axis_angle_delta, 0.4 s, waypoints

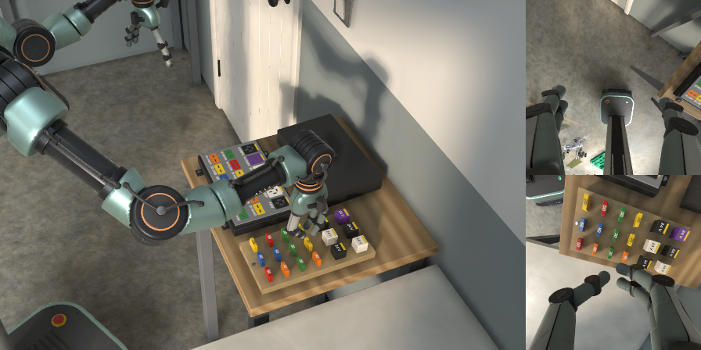R 449 -613 134, 4 0 -100, 99 -12 4, 8, tips 0 -13 144, 12 12 145, -12 12 145. L 617 69 196, 0 0 -100, 0 -100 0, 126, tips 0 75 145, 12 -74 147, -12 -74 147. Base. Camera -318 -1155 1243, 53 46 -71, 66 -75 1

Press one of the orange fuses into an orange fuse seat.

right position: 2.2 -1.6 -3.3; rotation: -0.09 -0.03 -1.00 14.4; gripper: 1.6; thumb: 0.0 -0.4 0.1; index: 0.0 0.4 0.1; middle: 0.0 0.4 0.1
left position: 0.0 0.0 0.0; rotation: -0.90 -0.43 -0.10 0.1
base: 0.0 0.0 0.0
